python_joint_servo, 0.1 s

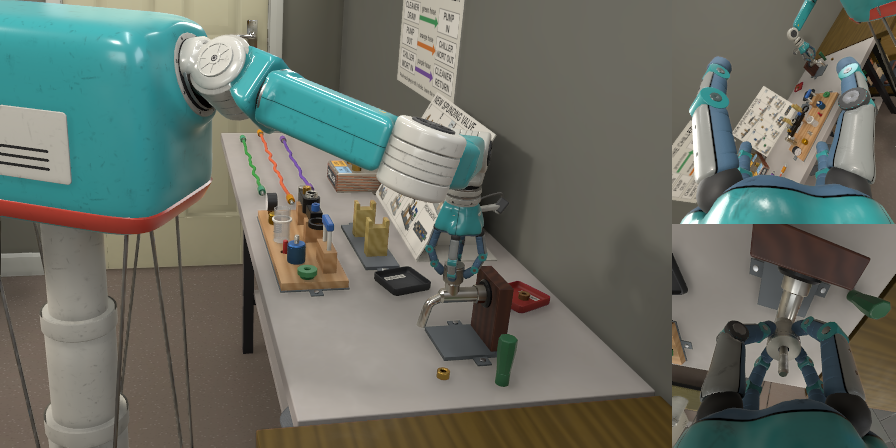R joints -40 73 25 108 -104 79 0, 206 -610 1034, 2 0 -100, -100 2 -2, 28, tips 0 -21 123, 20 0 123, 0 21 123, -21 0 123. L joints 35 33 0 92 -57 90 -147, 439 186 1301, -18 -98 -7, -98 18 -4, 126, tips 0 73 123, 73 0 123, 0 -73 123, -73 0 123. Torso joints 641. Base. Camera -998 -710 1561, 90 24 -36, 27 -96 5
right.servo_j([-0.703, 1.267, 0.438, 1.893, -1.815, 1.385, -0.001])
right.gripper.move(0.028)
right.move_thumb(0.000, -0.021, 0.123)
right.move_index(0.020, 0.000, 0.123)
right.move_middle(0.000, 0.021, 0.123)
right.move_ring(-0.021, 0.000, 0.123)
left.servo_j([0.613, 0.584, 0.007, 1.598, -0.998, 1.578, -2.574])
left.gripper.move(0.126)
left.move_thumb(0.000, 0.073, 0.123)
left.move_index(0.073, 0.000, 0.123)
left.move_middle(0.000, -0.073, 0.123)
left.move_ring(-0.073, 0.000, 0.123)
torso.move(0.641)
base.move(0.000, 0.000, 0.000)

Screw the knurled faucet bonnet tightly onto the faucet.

right.servo_j([-0.671, 1.234, 0.445, 1.895, -1.839, 1.437, 0.463])
right.gripper.move(0.013)
right.move_thumb(0.000, -0.003, 0.114)
right.move_index(-0.004, 0.000, 0.110)
right.move_middle(-0.001, -0.003, 0.110)
right.move_ring(0.004, 0.000, 0.109)
left.servo_j([0.613, 0.585, 0.008, 1.597, -0.997, 1.579, -2.574])
